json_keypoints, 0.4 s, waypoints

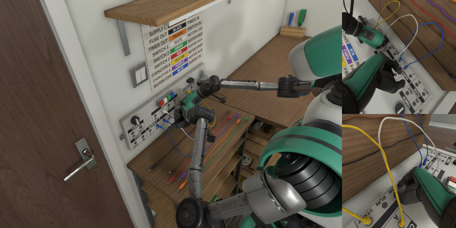R 654 -118 114, 83 -18 -53, -6 91 -41, 1, tips 14 37 124, 16 60 127, 7 45 63, -10 43 56, -22 42 51. L 545 95 185, 72 46 -52, -33 89 32, 7, tips 15 -31 124, 15 -63 126, 7 -43 74, -10 -40 66, -21 -39 60. Base. Camera 26 596 831, 56 -54 -63, -74 -66 -9
{"right": {"points": [554.6, -95.4, 178.4, 654.3, -126.9, 118.6, 653.0, -108.1, 110.1], "thumb": [14.5, 36.6, 124.3], "index": [16.4, 59.9, 126.9], "middle": [6.8, 44.6, 63.2], "ring": [-10.2, 43.1, 56.1], "little": [-21.8, 41.8, 51.0]}, "left": {"points": [458.9, 40.7, 247.4, 540.9, 107.6, 189.3, 549.8, 83.3, 180.4], "thumb": [15.0, -30.9, 124.2], "index": [15.4, -63.2, 125.5], "middle": [6.5, -43.2, 73.8], "ring": [-9.8, -40.4, 66.2], "little": [-21.4, -39.0, 59.5]}, "base": [0.0, 0.0, 0.000]}

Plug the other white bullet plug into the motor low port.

{"right": {"points": [518.8, -100.4, 188.3, 618.8, -135.6, 130.3, 617.0, -109.3, 118.4], "thumb": [14.7, 30.4, 124.4], "index": [15.3, 65.7, 125.9], "middle": [6.8, 44.1, 66.7], "ring": [-10.2, 42.6, 58.1], "little": [-21.8, 41.3, 53.0]}, "left": {"points": [452.2, 44.6, 240.1, 533.2, 115.1, 184.7, 544.3, 90.7, 176.9], "thumb": [15.1, -31.0, 124.2], "index": [15.4, -63.0, 125.5], "middle": [6.5, -43.3, 73.9], "ring": [-9.9, -40.3, 65.9], "little": [-21.2, -39.0, 59.6]}}
